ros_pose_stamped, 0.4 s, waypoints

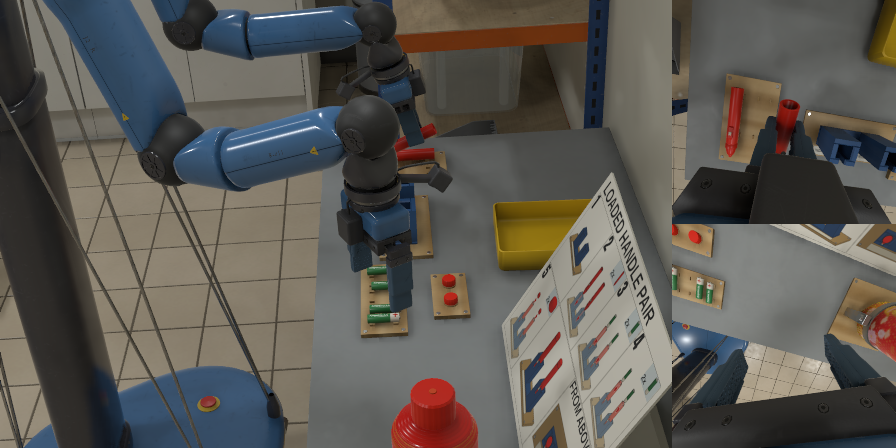R 476 -431 225, 1 0 -100, 47 -88 0, 94. L 538 166 109, 26 1 -96, 0 -100 -1, 20. Base. Camera 509 -1600 1075, -6 84 -54, 100 2 -8
right_pose: {position: {x: 0.4758, y: -0.4310, z: 0.2252}, orientation: {x: 0.970, y: 0.243, z: 0.005, w: 0.001}}
right_gripper: {position: 0.0940}
left_pose: {position: {x: 0.5384, y: 0.1657, z: 0.1086}, orientation: {x: -0.991, y: 0.001, z: -0.133, w: 0.003}}
left_gripper: {position: 0.0201}
base: {forward: 0.0000, left: 0.0000, turn_left: 0.000}

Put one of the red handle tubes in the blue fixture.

right_pose: {position: {x: 0.4755, y: -0.4312, z: 0.2253}, orientation: {x: 0.970, y: 0.243, z: 0.005, w: 0.001}}
left_pose: {position: {x: 0.5273, y: 0.0827, z: 0.1726}, orientation: {x: -0.914, y: -0.001, z: -0.405, w: 0.004}}
left_gripper: {position: 0.0004}
base: {forward: 0.0001, left: 0.0000, turn_left: 0.000}
